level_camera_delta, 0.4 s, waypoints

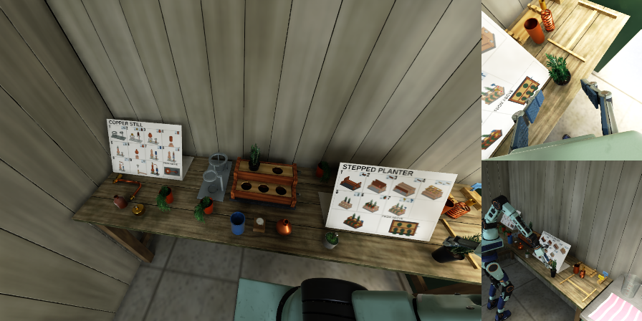R 740 609 180, 39 86 33, 65 -1 -76, 90. Base. Camera 759, 0 71 71, 100 0 0

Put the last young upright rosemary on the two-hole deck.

R541569531 B500500500
